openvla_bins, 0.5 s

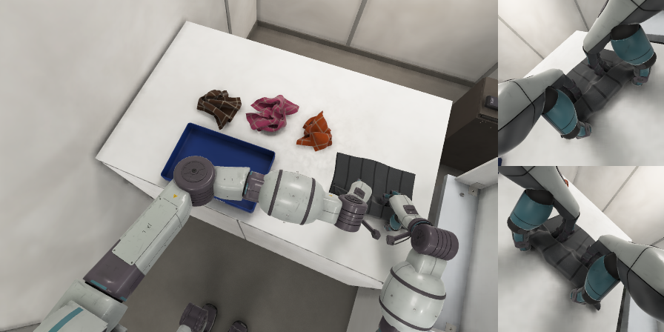R 493 173 1000, 4 35 94, 8 -93 35, 62, tips 21 17 153, 29 99 155, 6 99 154. L 372 134 1020, 3 36 93, -57 77 -28, 63, tips 21 -17 153, 30 -100 155, 6 -100 154. Base. Camera 1847, -4 -36 -93

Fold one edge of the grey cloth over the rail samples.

128 123 121 128 128 128 132 128 128 128 129 128 128 128 128 128 128 123 121 128 128 128 133 128 128 128 128 129 127 128 128 128 128 128 128
